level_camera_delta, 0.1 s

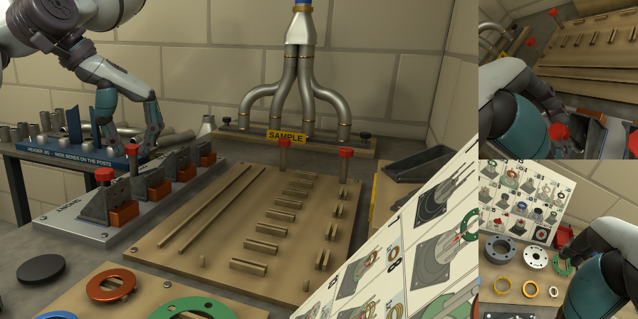R -342 -27 209, 0 100 0, 70 0 -71, 119, tips 21 -14 152, 30 130 154, 6 130 155. L -198 195 622, 0 100 0, -92 0 -40, 19, tips 21 -38 153, 34 -76 155, 9 -78 154. Base. Camera 295, 1 33 94, 100 -2 0

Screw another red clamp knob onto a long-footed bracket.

R500500500 L499505501500502500485t502476492i498513496m500511495 B500500500
